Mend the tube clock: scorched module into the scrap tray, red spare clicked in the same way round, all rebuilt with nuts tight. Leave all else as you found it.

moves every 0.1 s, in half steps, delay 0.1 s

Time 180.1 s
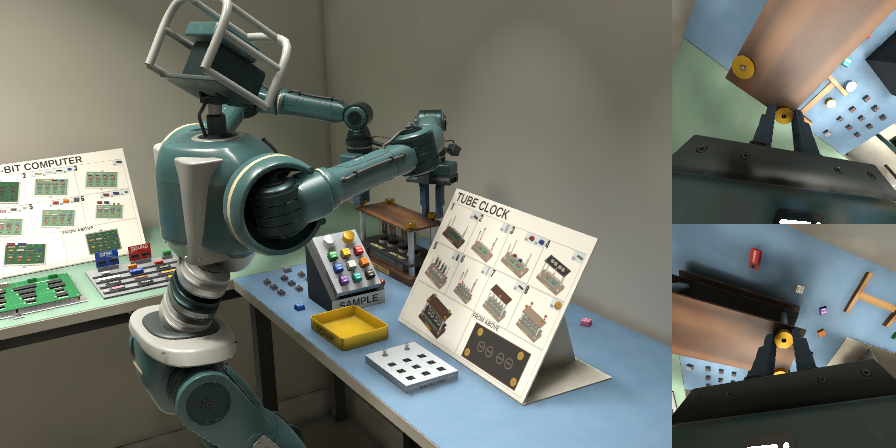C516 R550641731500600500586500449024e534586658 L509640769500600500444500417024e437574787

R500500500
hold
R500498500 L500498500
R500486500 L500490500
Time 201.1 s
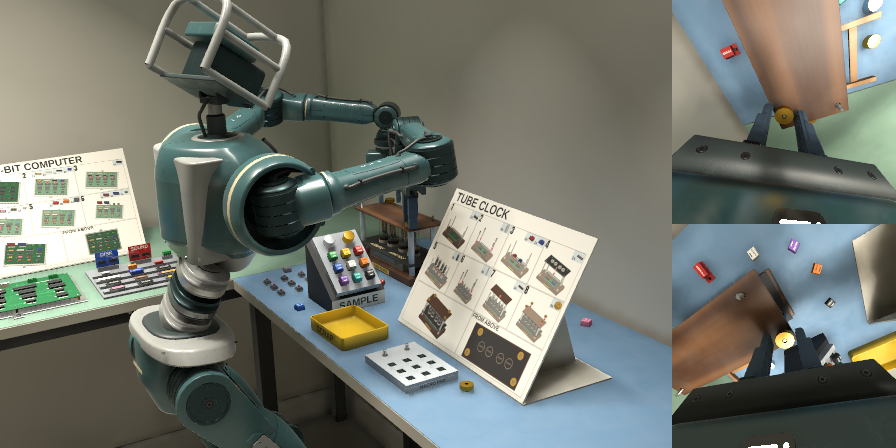C516 R536642719500600500497500400032e541588645 L527641774500600500404500529032e453580782

R500498500500614500500 L500500500499614499500
R500500500500614500500 L500500500500612500500e500510503
R500500500500614500500 L500502500499612501500
R500500500500612500500 L501500499499614501500e503506500
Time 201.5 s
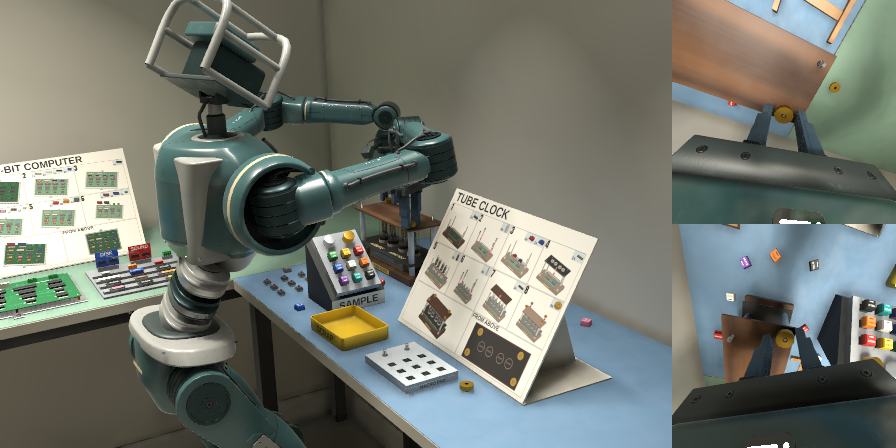C516 R536642719500600500425500434032e541587645 L527641774500600500457500590032e453583783

R500500500500614500500 L500500500500614500500
R500500500500614500500 L500500500500614500500e499504501
R500500500500612500500e496480501 L499502499499614501500
R500500500500612500500 L500500500499612501500
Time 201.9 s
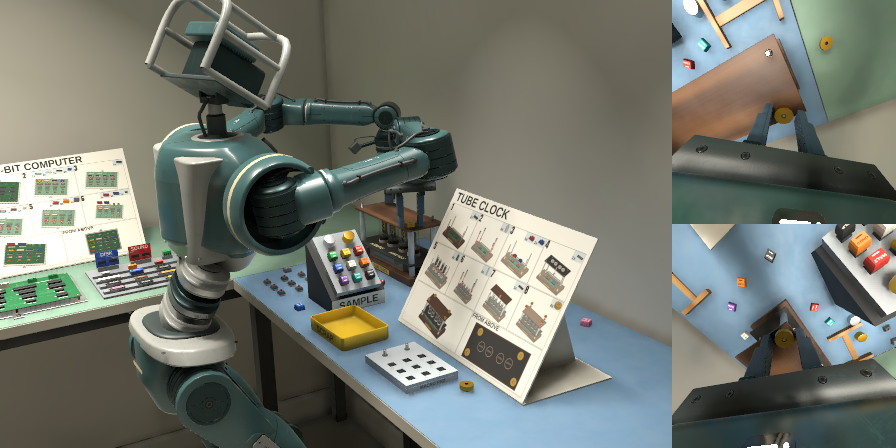C516 R536642719500600500400500501032e541585645 L527641774500600500528500596032e453584783

R500500500500614500500 L500500500500612500500
R500500500500614500500 L500500500500614500500e499504501
R500500500500614500500 L500500500499614501500
R500500500499612499500 L500500500497614500500
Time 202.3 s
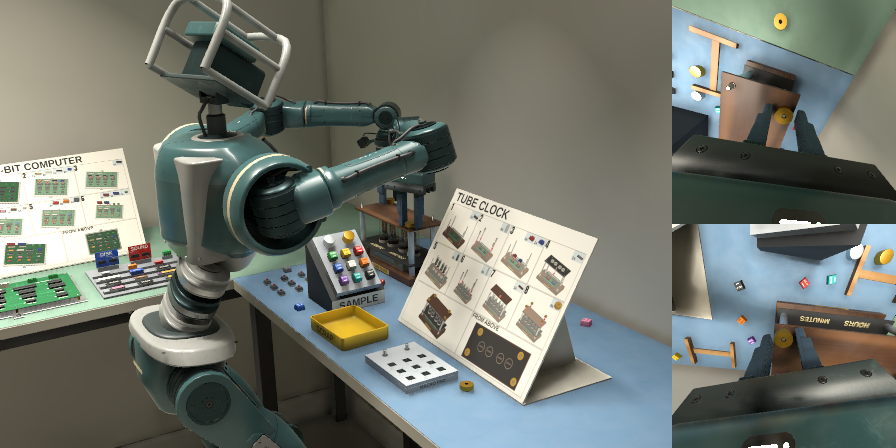C516 R536642719500600500434500575032e540582645 L527641774500600500590500544032e453585784

R500500500499612499500 L500502500497612500500e499506501
R500500500500614500500 L500500500500612500500
R500500500500614500500 L500498500500614500500
R501500499500614500500 L500500500500614500500e499504501
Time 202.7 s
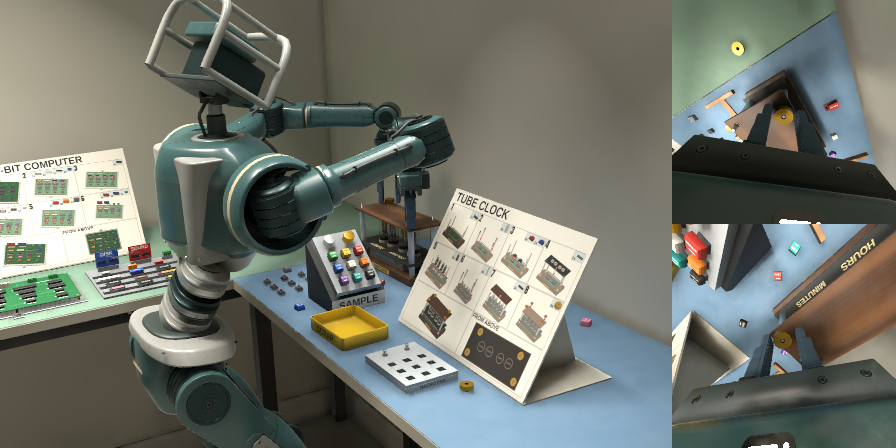C516 R536642719501600500521500598032e539578645 L527641773500600500589500454032e453587784

R500500500500612500500 L500500500499612499500
R500500500500612500500 L500500500499612499500
R500500500500606500500 L500502500499606501500e500504500
R500500500500568500500 L500500500500568500500
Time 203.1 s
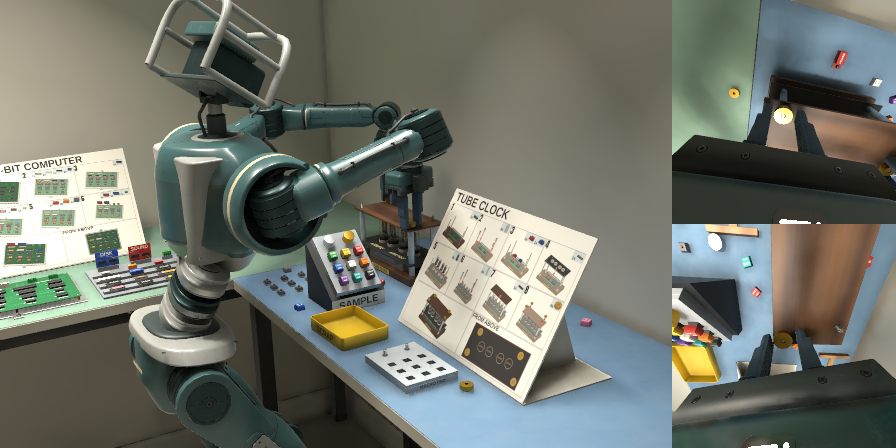C516 R536642719500600500580500560032e538576646 L527641773501600500536500407032e453588784

L500500500500526500500
R500500500500504500500
R500500500 L500500500
hold
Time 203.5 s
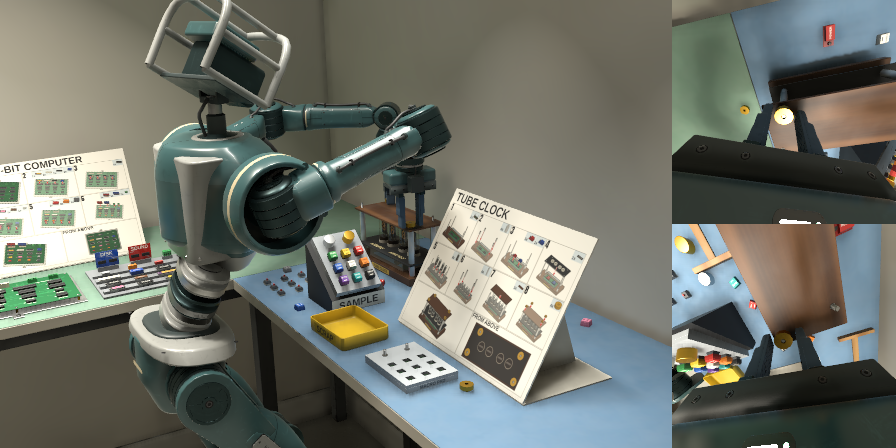C516 R536642719500600500594500533032e537574646 L527641774500600500506500400032e453588784

R500500500500492500482 L500500500500492500482
R500500500500452500500 L500500500500454500500
R500500500500412500500 L500500500500412500500
R503500500500392500500 L500500500500390500500e501492499
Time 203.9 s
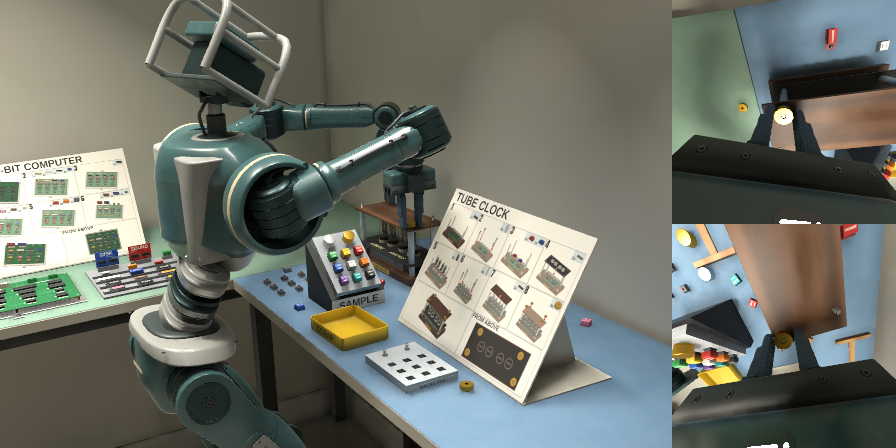C516 R536642719500600500589500546024e538575646 L527641774500600500520500402024e453588784

R503500500500386500500 L500500500503386500500
R503500500500386500500 L500500500503386500500
R503500500500386500500 L500500500501388501500e503492497
R504500501500386500500 L500500500500388500500
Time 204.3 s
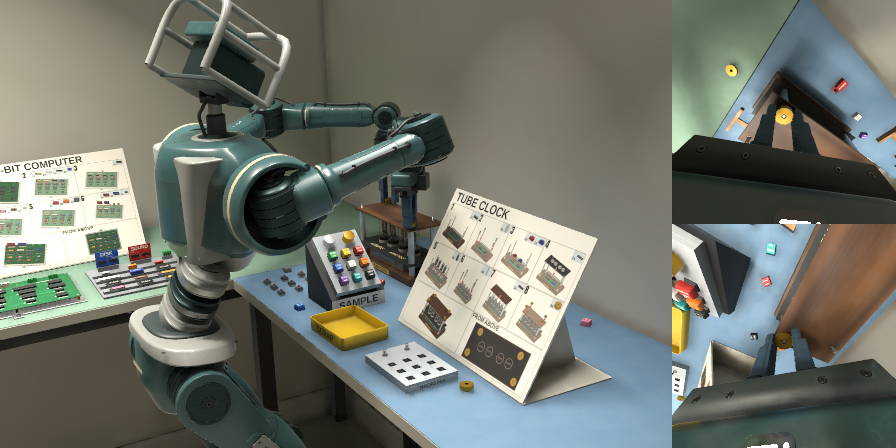C516 R536642719500600500518500598022e539579645 L527641773500600500590500456022e453587784

R504500501500386500500 L500500500500386500500
R503500503501388501500 L500500500501386501500e504488496
R503500503501388501500 L500500500501386501500
R503500503503386500500 L500500500500386500500
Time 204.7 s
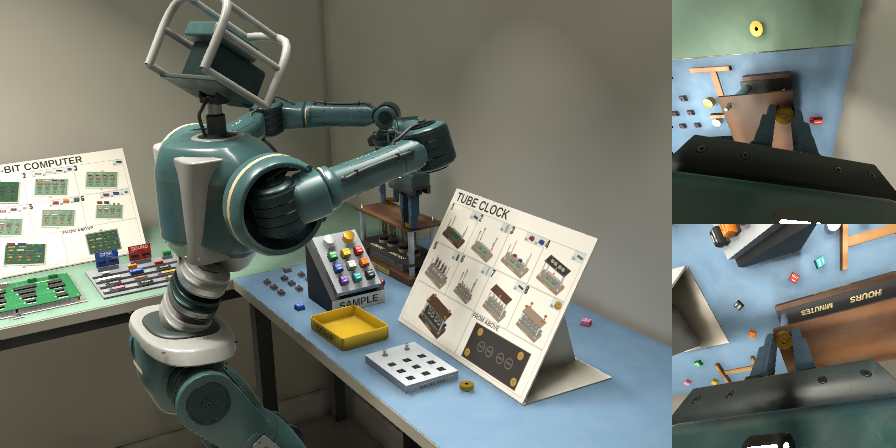C516 R536642719500600499440501580022e540583645 L527641773500600500593500537022e453585784

R503500503503386500500 L500500500501386499500e501492499
R501500504503386500500 L500500500503388500500
R501500504501386501500 L500498500501388501500
R501500504501386501500 L500498500500386500500e500490497
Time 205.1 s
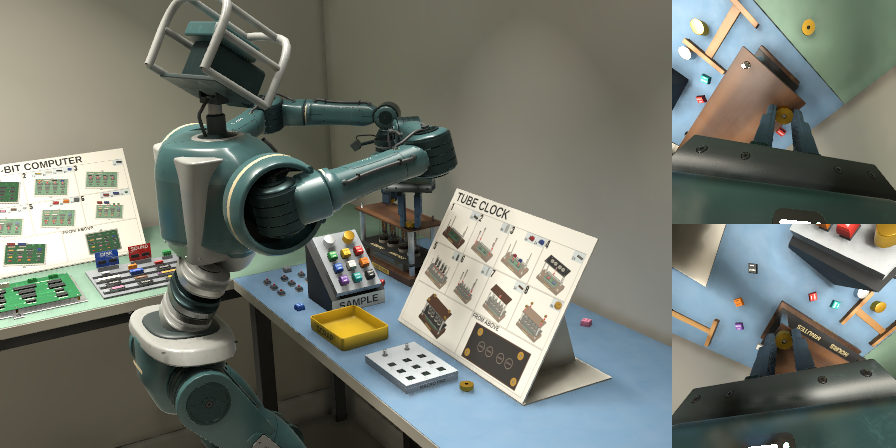C516 R536642719500600499402501519022e541585645 L527641773500600500545500589022e453584783

R501500504501386501500e500502500 L500498500501386499500
R501500504501386501500 L500498500501386499500
R499500504501386501500 L500498500501386499500
R499500504501386501500 L500498500500386500500e501486496
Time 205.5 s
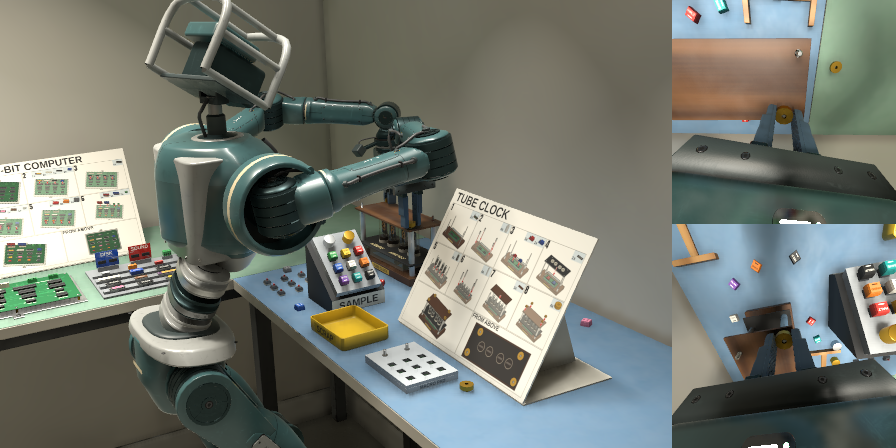C516 R536642719501600499426500433022e541586645 L527641774500600500455500589022e453582783

R499500504501386501500 L500498500500386500500
R499500504501386501500 L500498500501386501500
R497500503501386501500 L500498500501388501500
R497500503501386501500 L500498500503388500500e501486496
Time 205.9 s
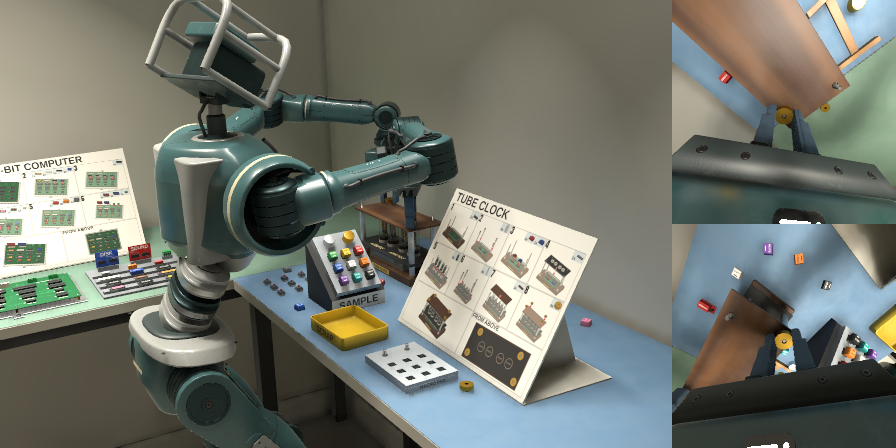C516 R536642719501600500490500401022e541588645 L527641774500600500407500536022e453580782

R499500501500386503500 L500498500501386499500
R499500501500386503500 L500498500501386499500e503484494
R499500501500386500500 L500498500501386499500
R499500501500386500500 L501498501501386499500
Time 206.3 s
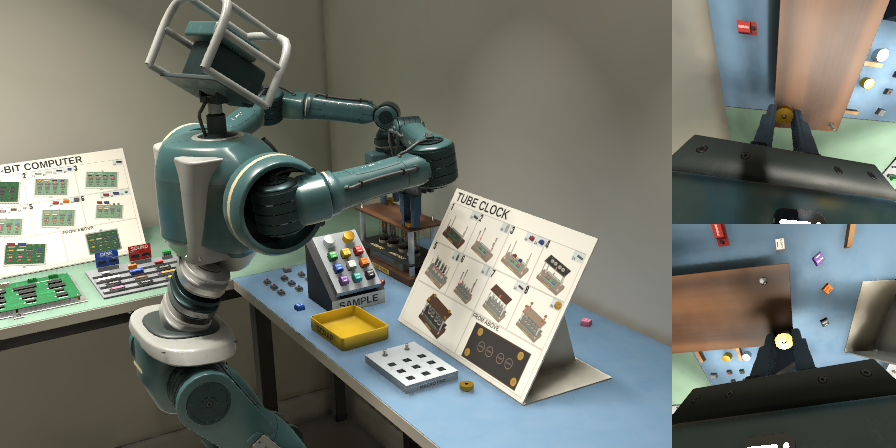C516 R536642719500600500567500425022e541589645 L527641773500600500410500456022e453578782

R500500500500394500500 L501498501501394499500e503486494
R500500500501432501500 L501498501501432499490
hold
R500500500500496500500
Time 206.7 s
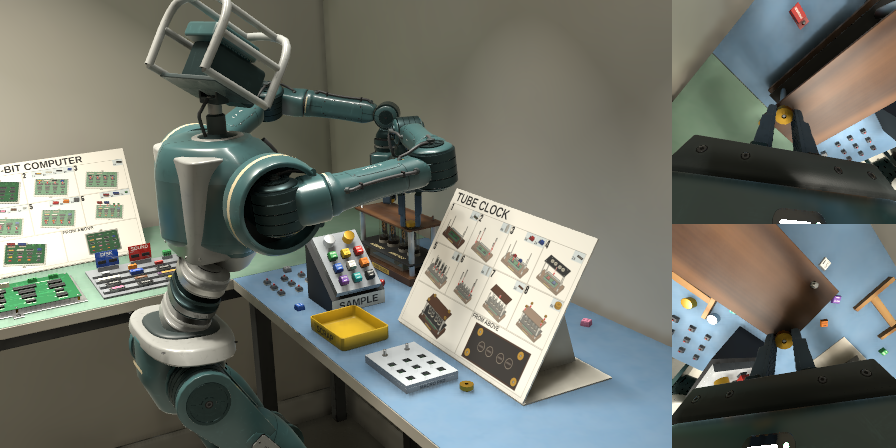C516 R536642719500600500599500487022e542591645 L527641773500600500461500408022e453575781

hold
hold
R500500500500500500490
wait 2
R500500500500546500510 L501498501500546500510
R500500500500594500500 L501498501500592500500
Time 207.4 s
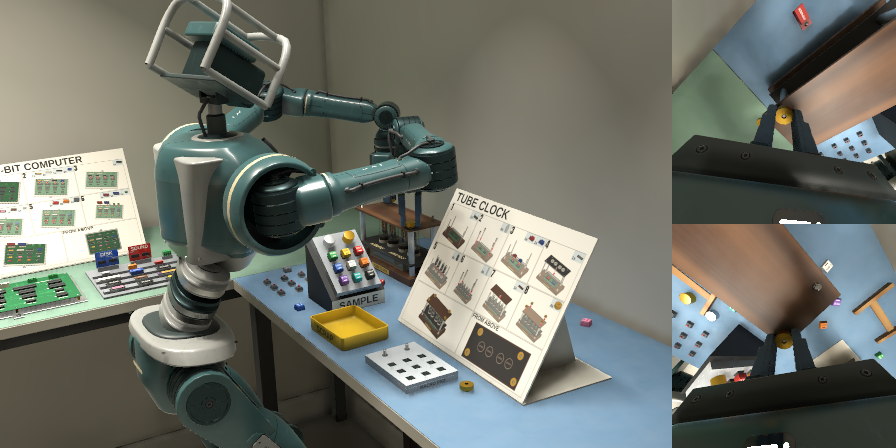C516 R536642719500600500599500485022e542591645 L527641773500600500458500409022e453575781

R500500500500612500500 L500500500500614500500e500508503
R500500500500612500500 L499502499500614500500
R500500500500614500500 L499500499500614500500
R500500500500614500500e499486499 L500502500500614500500
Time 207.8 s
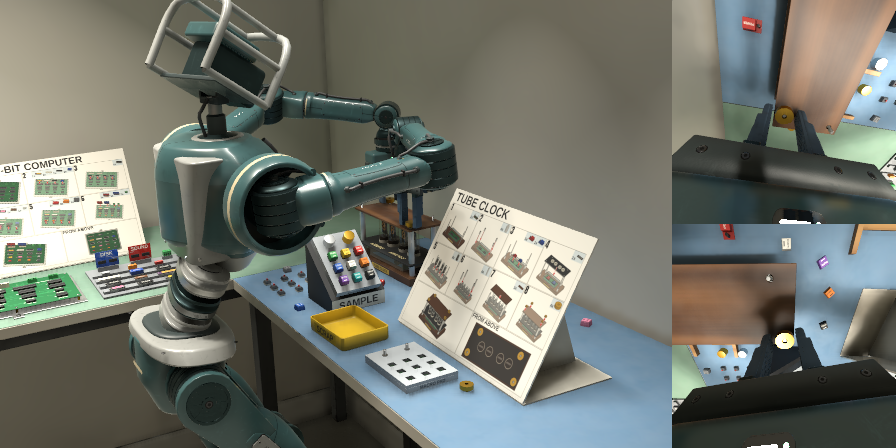C516 R536642719500600500557500418032e541590645 L527641773500600500405500467032e453578781

R500500500500614500500 L500502500499614501500
R500500500500614500500 L500500500499612501500e501508501
R500500500500614500500 L500500500500612500500
R500498500500612500500 L500500500500614500500
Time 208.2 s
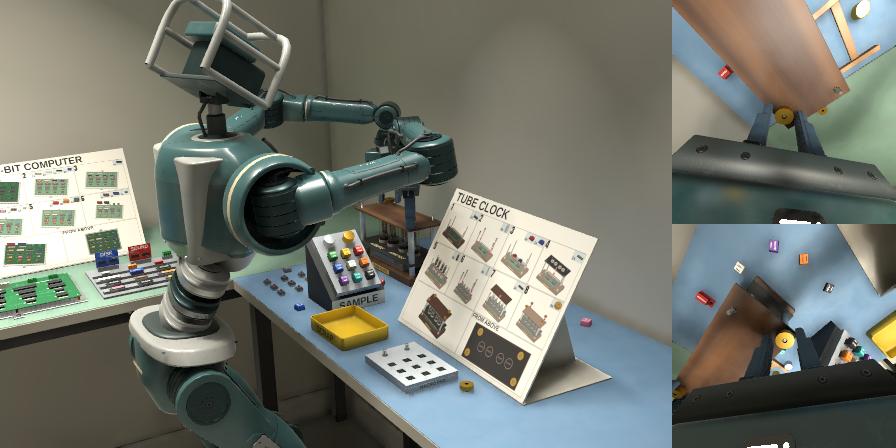C516 R536642719500600500477500403032e541588645 L527641773500600500412500548032e453580782

R500500500500612500500 L500500500499614501500e499506501
R500500500500614500500 L500500500499614501500
R500500500500614500500 L500500500500614500500
R500500500500614500500 L500502500500612500500e501508501
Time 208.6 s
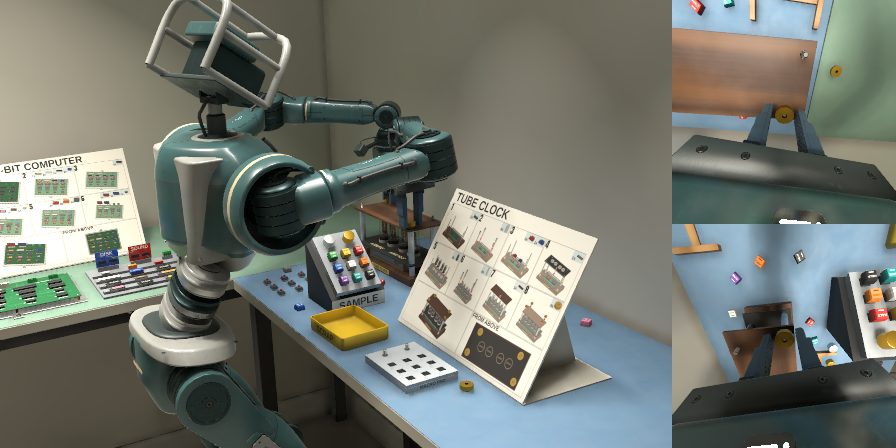C516 R536642719500600500413500451032e541586645 L527641773500600500477500597032e453582783

R500500500500614500500 L500500500500612500500
R500500500500614500500 L500500500499614501500
R500500500500612500500 L500500500499614501500e503504500
R500500500500612500500 L500500500499614501500
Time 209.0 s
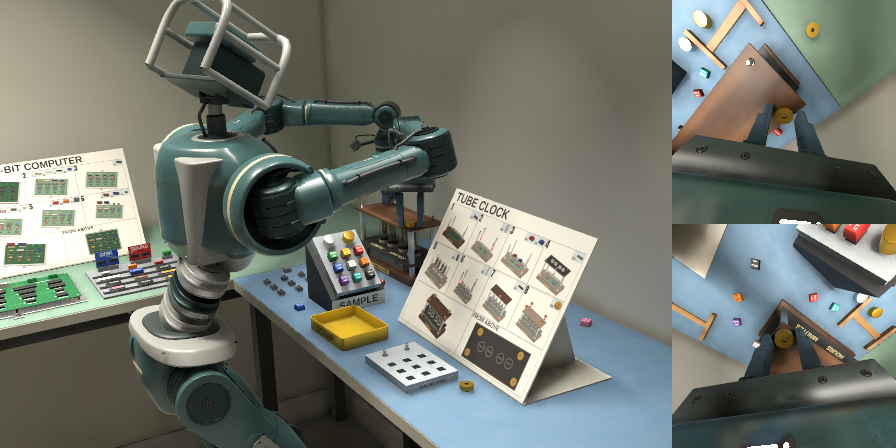C516 R536642719500600500409500541032e540584645 L527641774500600500564500577032e453584783

R500500500500614500500e496482501 L501498499499614499500
R500500500500614500500 L500500500499614499500
R500500500500614500500 L499502501500612500500
R500500500500614500500 L500502500500612500500e499506501
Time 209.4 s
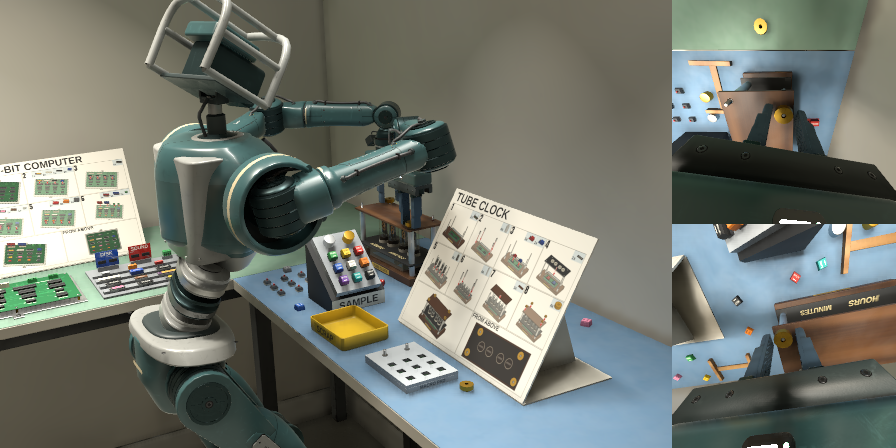C516 R536642719500600500470500595032e540581645 L527641773500600500600500504032e453587784

R500500500500612500500 L500500500500614500500
R500500500500612500500 L500498500499614501500e501498499
R500500500499614501500 L500500500499614501500
R500500500499614501500 L500500500500614500500
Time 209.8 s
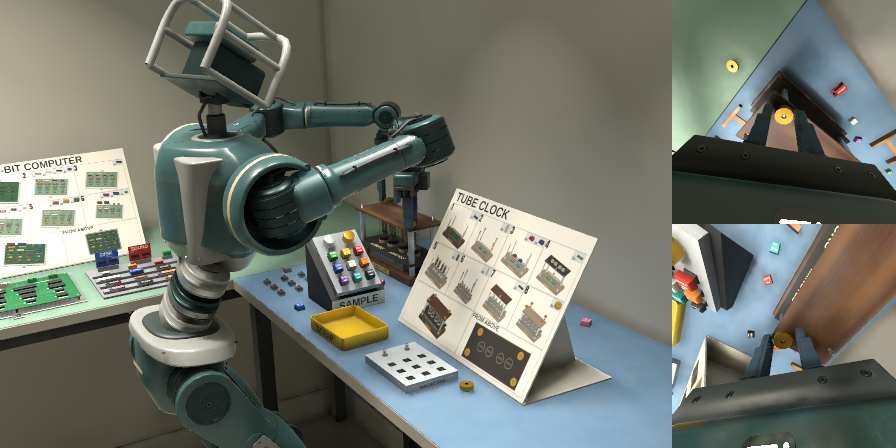C516 R536642719500600500540500592032e539579645 L527641774500600500577500436032e453587784

R500500500500614500500 L500502500500614500500
R500498500499606499500 L500500500500606500500e500500500
R500498500500568500500 L500500500499566501500
L500498500500524500500
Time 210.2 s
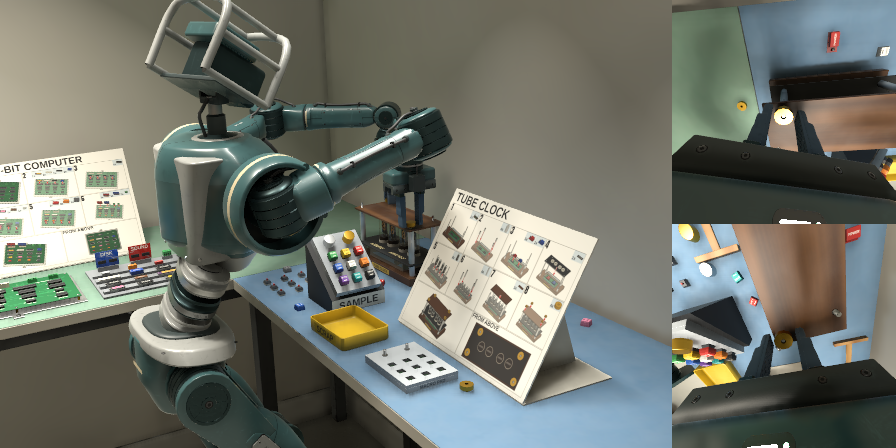C516 R536642719500600500594500534032e538575646 L527641773500600500508500400032e453588784

R500500500500504500500 L500500500499504499500
hold
R500500500 L500500500
R500500500500492500482 L500500500500492500482
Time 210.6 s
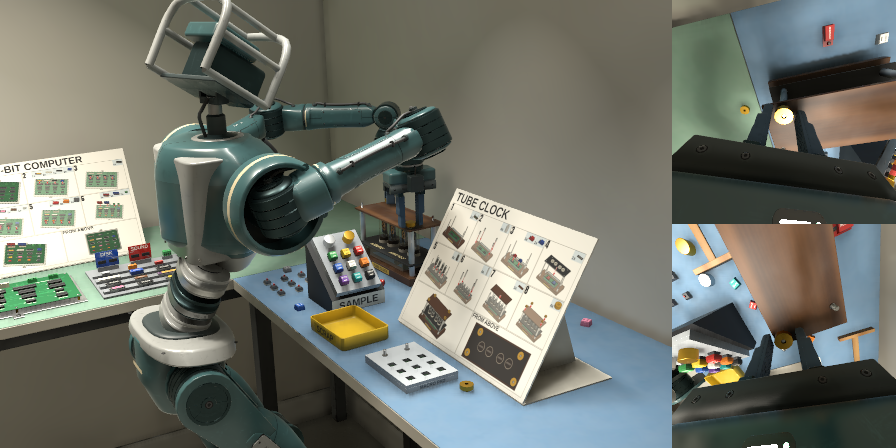C516 R536642719500600500595500532032e538575646 L527641774500600500506500400032e453588784

R500500500500452500500 L500500500501454501500
R500500500500412500500 L500500500501412501500
R503500500500392500500 L501500499500390500500e501494499
R503500500500386500500 L500500500501386499500
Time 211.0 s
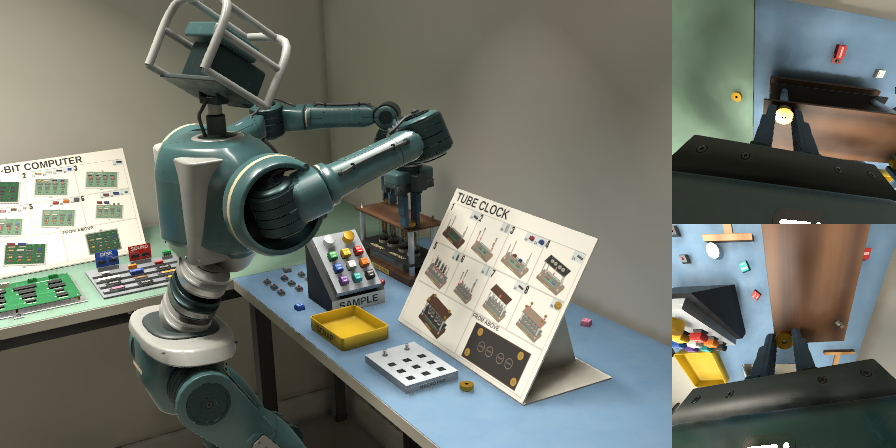C516 R536642719500600500573500569022e538577645 L527641774500600500547500412022e453588784

R503500500500386500500 L500500500503388500500
R503500500500386500500 L500500500500388500500e501492499
R504500501501386501500 L500500500500386500500
R504500501501388501500e503508500 L500500500501386501500
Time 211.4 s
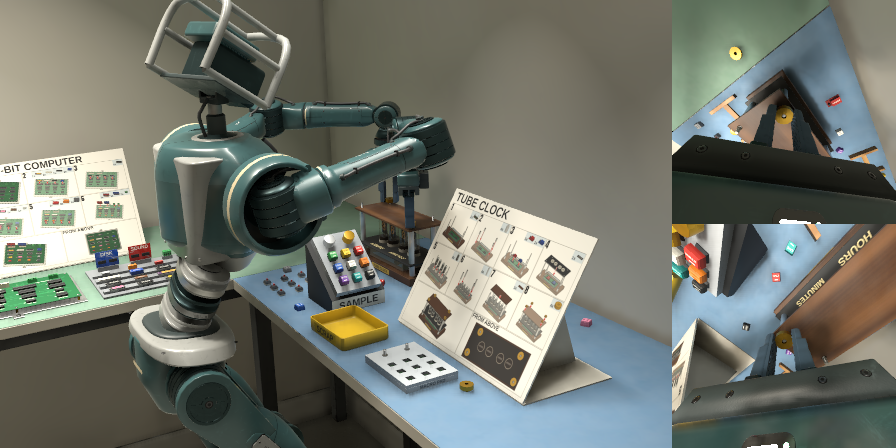C516 R536642719500600500497500600022e539580645 L527641773500600500597500475022e453587784

R504500501500388500500 L500500500501386501500
R503500503501386499500 L500500500503386500500e500488497
R503500503503386500500 L500500500501386499500
R503500503503386500500 L500500500500386500500
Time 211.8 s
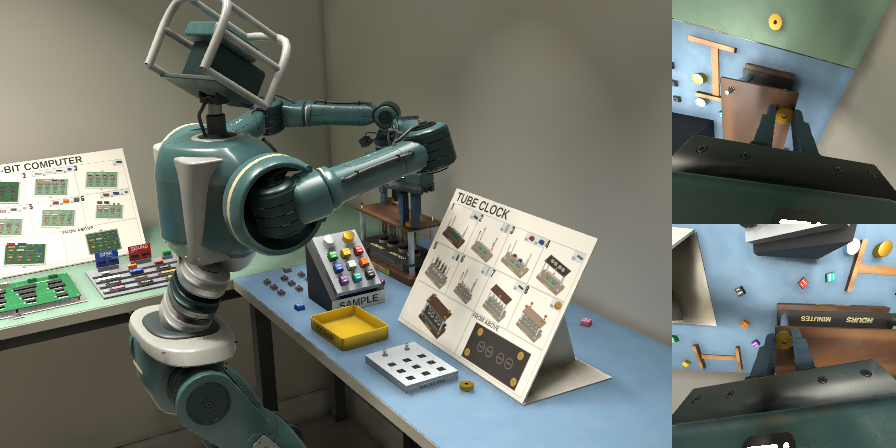C516 R536642719500600499418500558022e540583645 L527641773500600500577500563022e453585784

R501500504503386500500 L500500500500388500500e499492499
R501500504503386500500 L500500500500388500500
R501500504501386501500 L500500500500386500500
R500500506501386501500 L500500500501386501500e501488496
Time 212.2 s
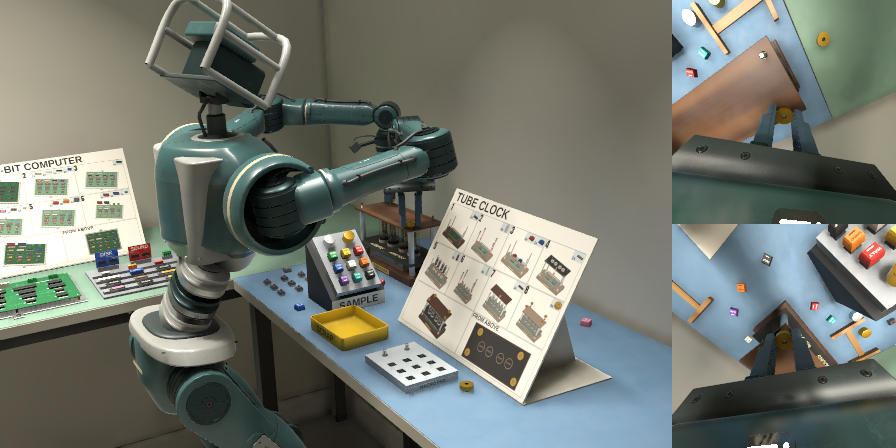C516 R536642719501600499401500489022e541585645 L527641773500600500516500599022e453584783

R500500506501386501500 L500500500501386501500
R499500504501386501500 L500500500503386500500
R499500504501386501500 L500500500501386499500e500488497
R499500504501386501500 L500498500501386499500
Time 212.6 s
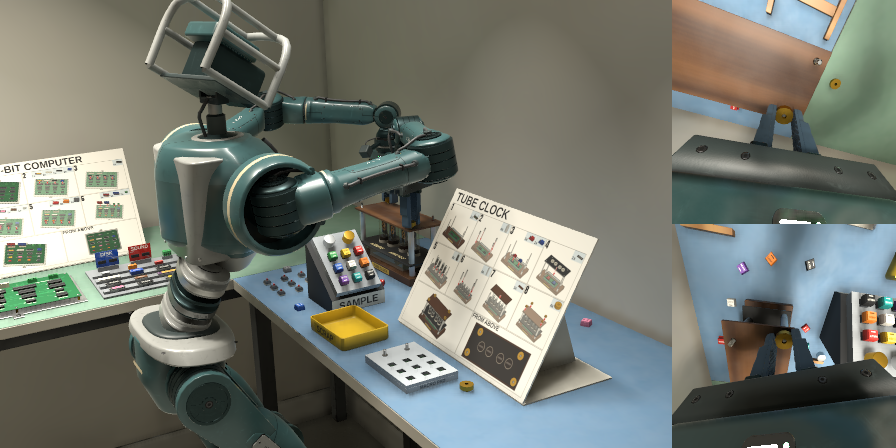C516 R536642719501600499441500419022e541587645 L527641774500600500438500578022e453582783

R497500503501386501500 L500498500500386500500
R497500503500386503500 L500498500500386500500e501488496
R497500503500386503500 L500498500503386500500
R497500503500386503500 L500498500503386500500
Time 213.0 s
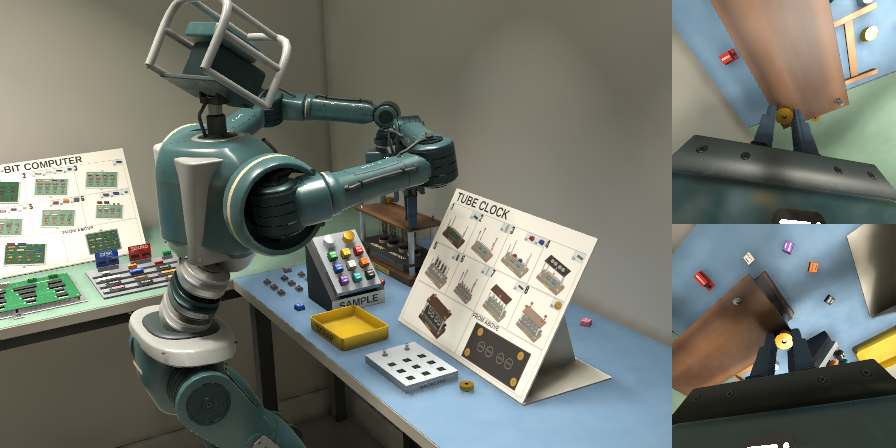C516 R536641719501600500520500402022e541589645 L527641774500600500400500506022e453580782

R499500501501386501500 L500498500501386499500e501486496
R497500500500386500500 L500498500501388499500
R497500500500386500500 L500498500501388499500
R497500500500394500500 L501498501501394499500e501488496
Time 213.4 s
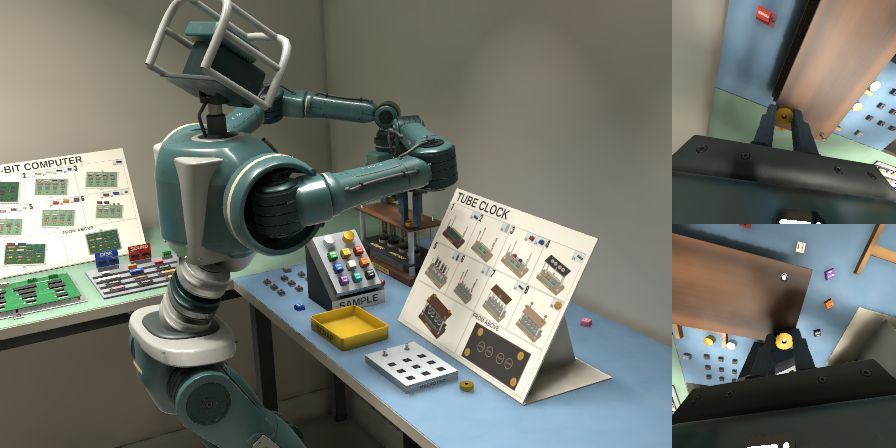C516 R536641719501600500591499458022e542591645 L527641773500600500435500424022e453577781

R499500499500432500500 L501498501501432499500
L501498501501474499500
R500500500499496501500
hold
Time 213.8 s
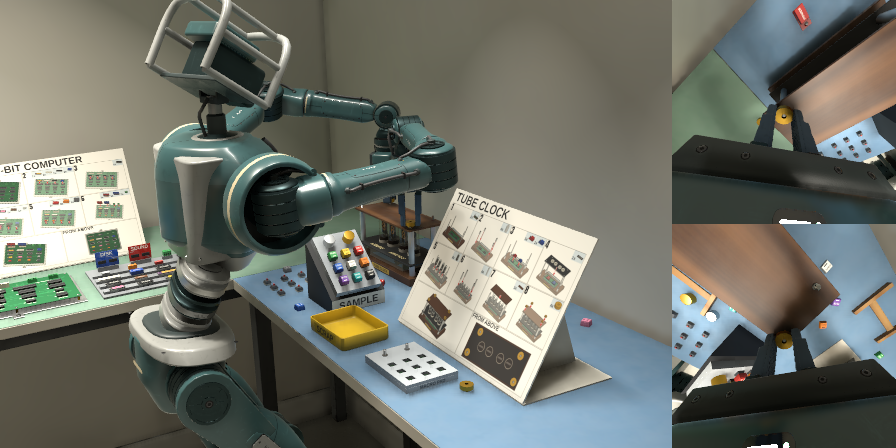C516 R536641719501600500599499487022e542591645 L527641773500600500461500408022e453576781

R500500500500500500500
R500500500500508500510 L501498501500508500510
R500500500500544500500 L501498501500544500500
R500500500500584500500e499488499 L500500500500584500500
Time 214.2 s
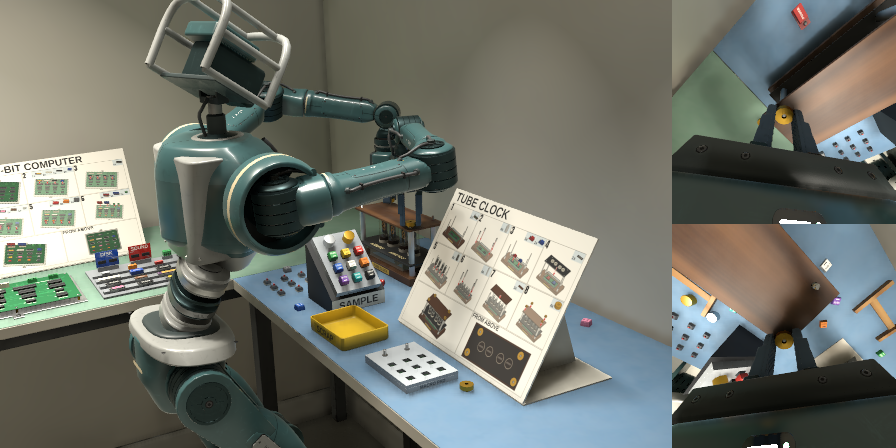C516 R536641719500600500598500482029e542591645 L527640774500600499456500410028e453576781

R500500500500604500500 L500502500500604500500e500508503
R500500500500608500500 L500500500500608500500
R500500500500608500500 L500500500500608500500
R500500500500608500500 L499502499500608500500e499512504
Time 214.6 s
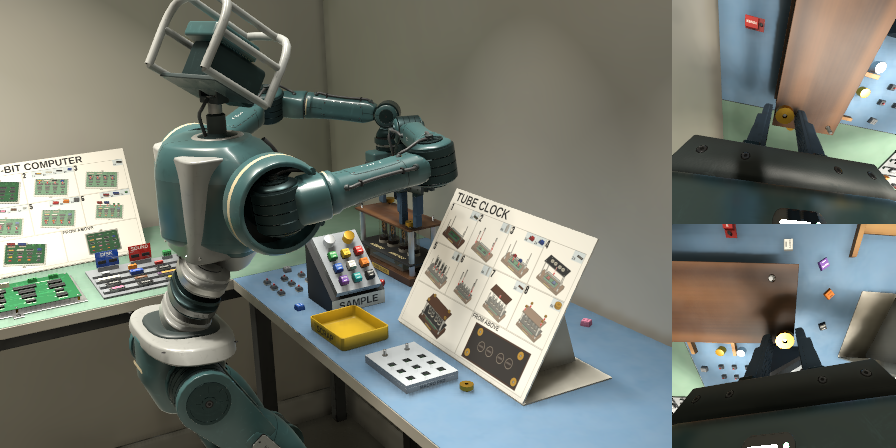C516 R536642719500600500560500420032e541589645 L527640774500600500407500464032e453578782

R500500500500608500500 L500500500499610501500
R500500500500608500500 L500500500499610501500e501508501
R500500500500610500500 L500502500499608501500
R500500500500610500500 L500500500499608499500
